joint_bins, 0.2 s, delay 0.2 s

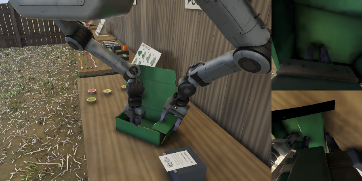R joints 23 43 -67 89 -45 -24 111, 337 -170 83, 3 33 -94, -8 -94 -33, 61. L joints 39 4 -97 56 -50 -35 -53, 327 3 15, 0 0 -100, -9 -100 0, 22. Torso joints 680. Base. Camera -461 -436 611, 80 44 -40, 48 -88 -2

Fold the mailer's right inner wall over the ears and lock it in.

131 120 127 128 122 116 135 153 128 129 128 129 128 128 128 59 128 128 128 128
